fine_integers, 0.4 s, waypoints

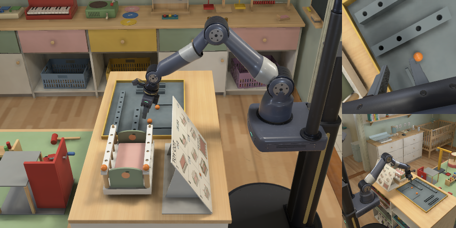R 653 -72 98, 23 -4 -97, -21 -98 -1, 42. Base. Camera 532 1481 1196, 0 -81 -58, -100 1 -2
65320,-7242,9834,30823,-3335,3636,4195,0,0,0

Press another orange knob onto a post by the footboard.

64106,-12072,5380,30904,-712,5344,4195,-3,27,0
